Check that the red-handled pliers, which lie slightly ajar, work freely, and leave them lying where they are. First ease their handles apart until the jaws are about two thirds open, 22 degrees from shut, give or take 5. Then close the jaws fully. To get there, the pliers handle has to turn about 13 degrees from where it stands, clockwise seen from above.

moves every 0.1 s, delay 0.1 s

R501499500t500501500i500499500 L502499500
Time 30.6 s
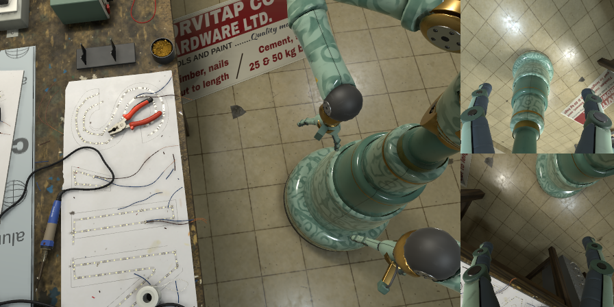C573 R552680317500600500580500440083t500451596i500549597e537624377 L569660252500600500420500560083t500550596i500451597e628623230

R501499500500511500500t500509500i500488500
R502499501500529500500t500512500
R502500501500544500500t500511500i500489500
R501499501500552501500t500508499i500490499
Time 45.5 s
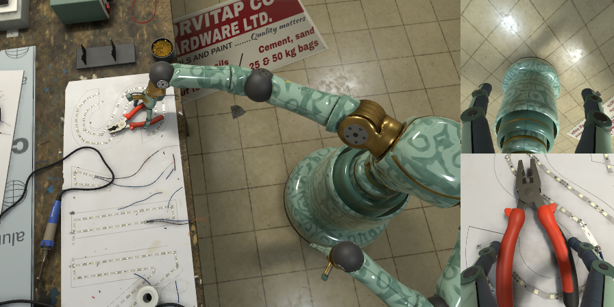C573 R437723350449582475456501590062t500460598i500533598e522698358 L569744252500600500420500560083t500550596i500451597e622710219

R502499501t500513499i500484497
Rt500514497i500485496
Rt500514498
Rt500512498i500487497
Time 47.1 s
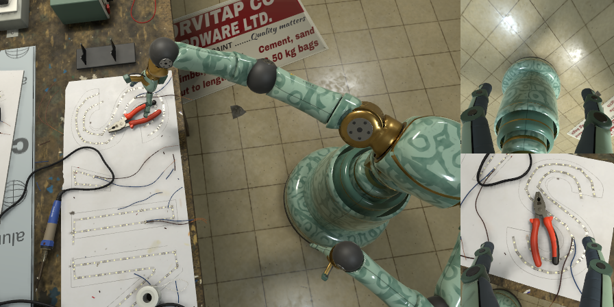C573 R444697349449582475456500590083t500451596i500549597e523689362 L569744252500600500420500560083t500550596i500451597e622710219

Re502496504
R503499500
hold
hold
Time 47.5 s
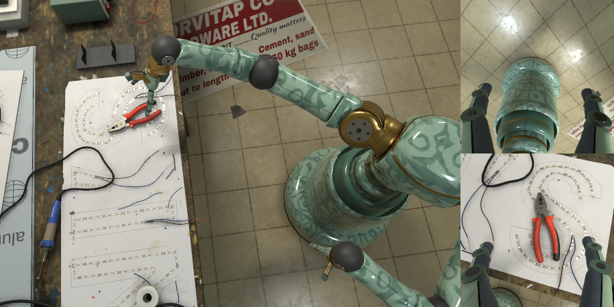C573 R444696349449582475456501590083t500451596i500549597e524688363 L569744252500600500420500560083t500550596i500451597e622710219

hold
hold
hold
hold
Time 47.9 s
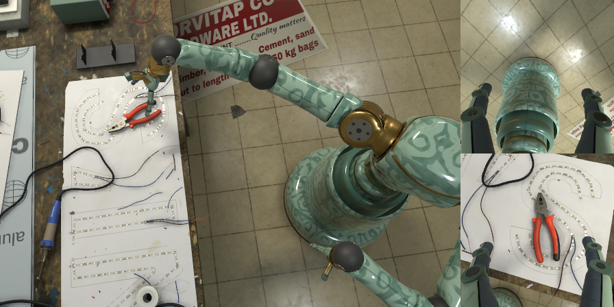C573 R444696349449582475456501590083t500451596i500549597e524688363 L569744252500600500420500560083t500550596i500451597e622710219

hold
hold
hold
hold
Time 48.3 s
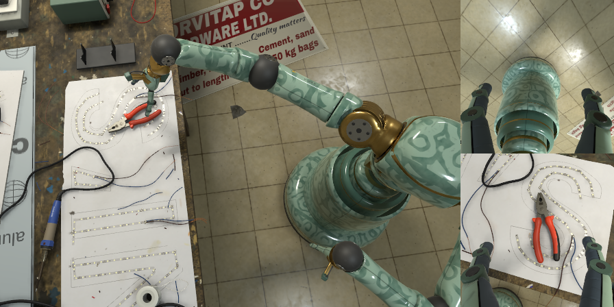C573 R444696349449582475456501590083t500451596i500549597e524688363 L569744252500600500420500560083t500550596i500451597e622710219

done
